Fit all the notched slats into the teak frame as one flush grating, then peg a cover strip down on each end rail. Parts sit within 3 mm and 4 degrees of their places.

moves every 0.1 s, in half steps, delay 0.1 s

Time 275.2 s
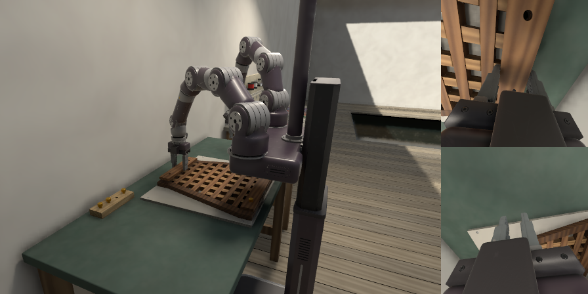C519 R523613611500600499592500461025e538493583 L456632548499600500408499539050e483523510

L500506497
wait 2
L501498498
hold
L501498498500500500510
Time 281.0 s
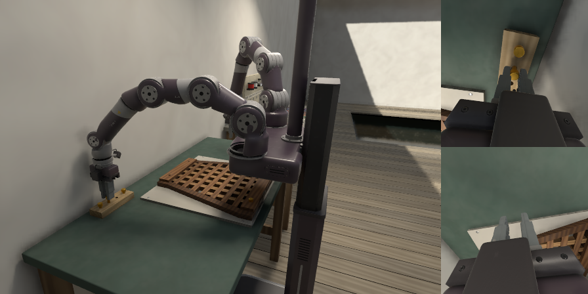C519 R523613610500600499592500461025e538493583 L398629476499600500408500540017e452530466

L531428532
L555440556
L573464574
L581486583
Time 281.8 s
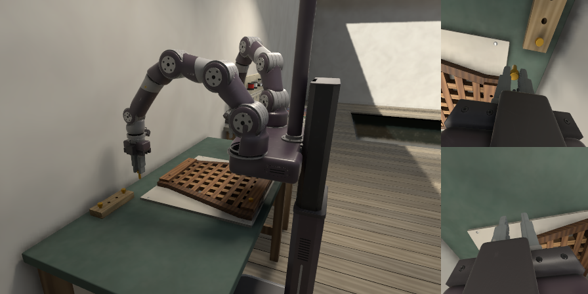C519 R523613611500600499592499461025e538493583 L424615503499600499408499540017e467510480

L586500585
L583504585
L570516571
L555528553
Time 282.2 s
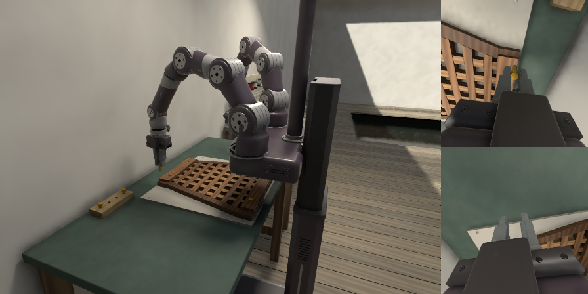C519 R524613611500600499592500461025e538493583 L441616521499600499408499540017e476507491

R500498497 L530528529
L511520509
L503512500
hold
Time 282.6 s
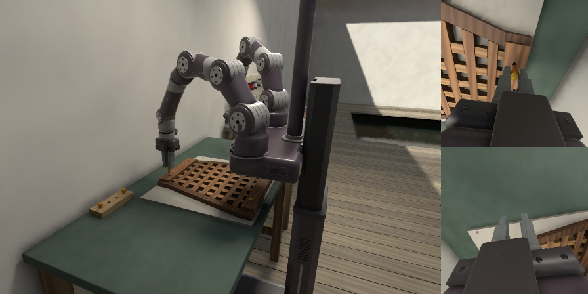C519 R523613611500600499592500461025e538493583 L446621527500600500408500540017e479510497

hold
hold
L501504498
L500512500502500501500
L501514498
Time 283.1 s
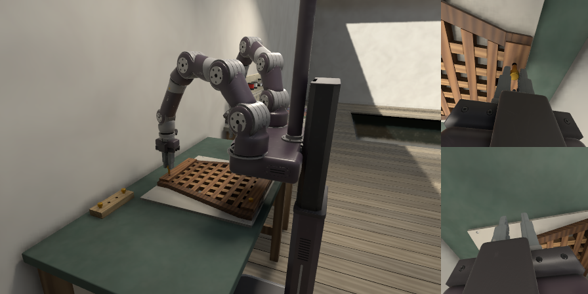C519 R523613611500600499592500461025e538493583 L447622527499600500408499540017e478511497

L501510498
hold
L503500497
hold
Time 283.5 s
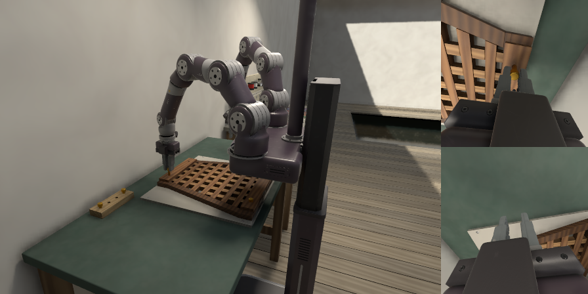C519 R523613611500600499592500461025e538493583 L446625528499600501408499540017e478513498

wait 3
L500498497
hold
hold
L501498496
hold
hold
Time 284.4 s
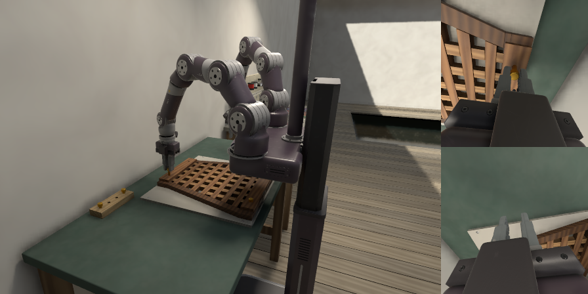C519 R523613611500600499592500461025e538493583 L446625527499600501408499540017e478513497

hold
L501506498
L501514498
L501518498
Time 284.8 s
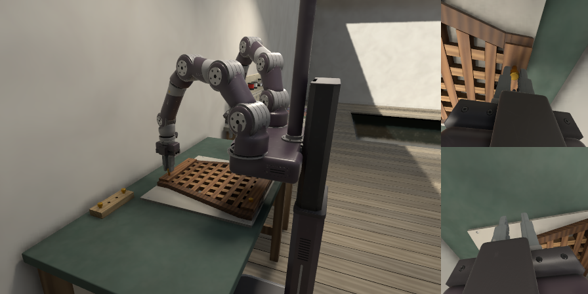C519 R523613611500600499592500461025e538493583 L447626527499600500408499540017e477514498

L501518498
L500518497
L500514497
L500506497
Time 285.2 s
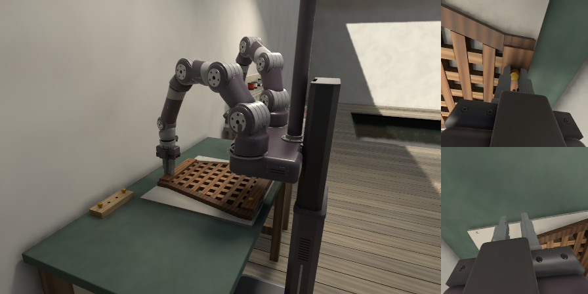C519 R523613611500600499592500461025e538493583 L447630527499600501408499540017e477516499

L500502497
hold
hold
L500500497500500500510
L500500497500500500508
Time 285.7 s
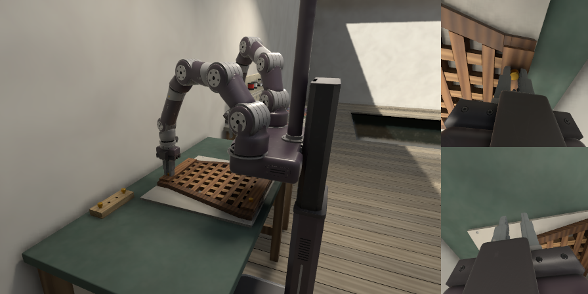C519 R523613611500600499592500461025e538493583 L447631527499600501408499540026e476517499

hold
hold
hold
hold
L500486497
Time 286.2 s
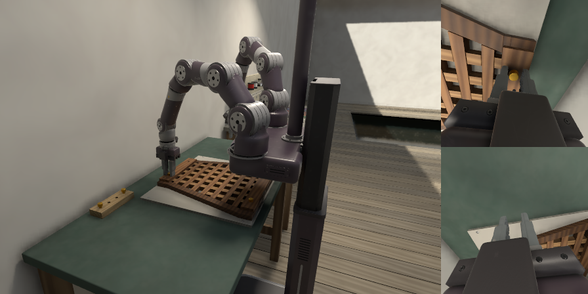C519 R523613611500600499592500461025e538493583 L447631527499600500408499540025e476517499

L492472491500500500504
L471462472
L446462453
L423476433
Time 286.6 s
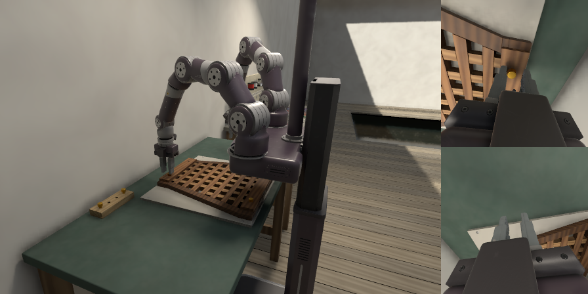C519 R523613611500600499592500461025e538493583 L444626525499600500408499540029e476514496

L409490424
L408500420
L408502420
L409504421
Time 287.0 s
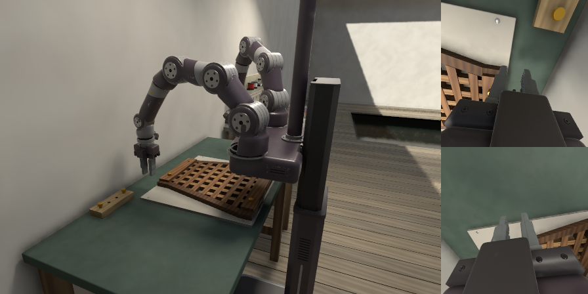C519 R523613611500600499592500461025e538493583 L423623508500600501408500540029e464517483

L415508427
L438510446
L465508467
L485502484
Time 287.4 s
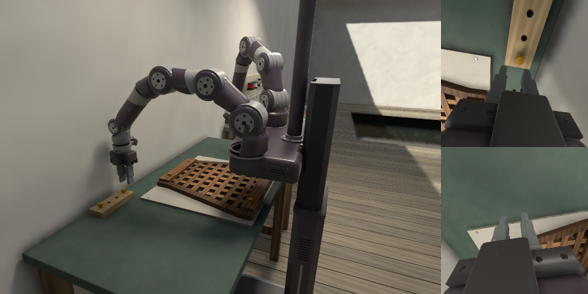C519 R523613610500600499592500461025e538493583 L408624496500600500408500540029e458523477

L495498496
hold
hold
hold
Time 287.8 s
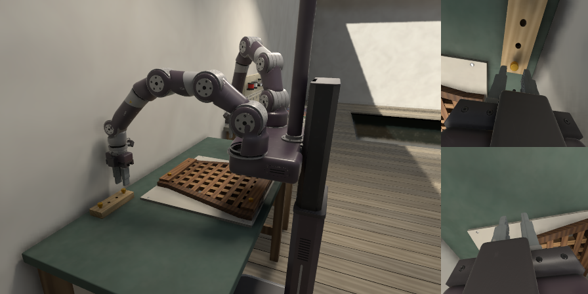C519 R523613611500600499592500461025e538493583 L406625494499600500408499540029e457524476

hold
L501512498
L501524498
L501530498
L501528498
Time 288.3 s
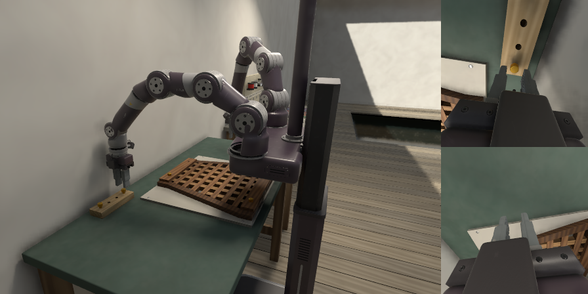C519 R523613610500600499592500461025e538493583 L406628494499600500408500540029e456526476

L501522498
L501512498
L501504498
hold
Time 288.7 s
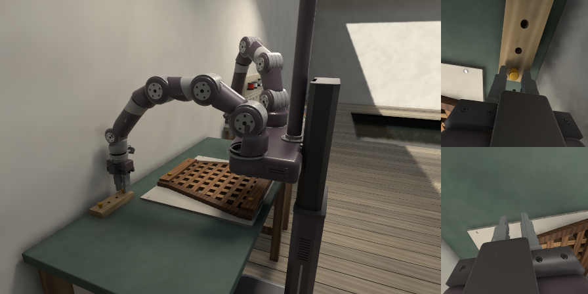C519 R523613610500600499592500461025e538493583 L406633494499600500408500540029e455530477

L501498498500500500471
hold
hold
hold
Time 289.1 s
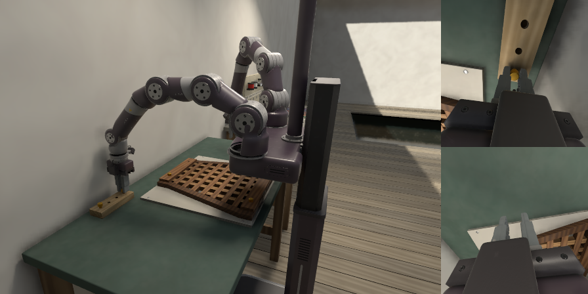C519 R523613610500600499592500461025e538493583 L406633494499600500408500540017e455530477

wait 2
L501484498
L503466500
L506442505
L515424516
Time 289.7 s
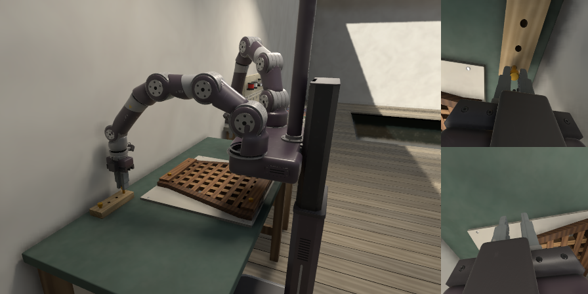C519 R523613610500600499592500461025e538493583 L406628494499600500408499540017e456527477

L539430544
L561448574
L575472594
L580490601
